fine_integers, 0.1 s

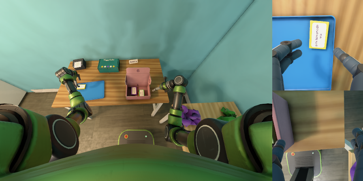R 507 -232 120, 24 1 -97, 3 -100 0, 126, tips 0 -75 145, 12 74 147, -12 74 146. L 607 572 99, -1 14 -99, 100 5 0, 62, tips 0 40 145, 12 -39 146, -12 -39 146. Base. Head 0 61. Camera 100 2 848, 49 0 -87, 0 -100 0
50722,-23177,11958,-31140,-456,-3779,12610,0,-7500,14525,1151,7431,14655,-1152,7442,14617,60703,57215,9911,-20978,-21973,-1450,6161,0,4002,14491,1151,-3855,14618,-1152,-3883,14644,0,0,0,0,10604

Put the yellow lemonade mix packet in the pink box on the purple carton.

50704,-23194,11962,-31136,-455,-3781,12587,0,-7558,14574,1152,7421,14663,-1151,7432,14625,60855,57702,9901,-20730,-22154,-1496,6220,0,3998,14493,1151,-3892,14621,-1152,-3840,14651,-1,2,-1,-25,10604
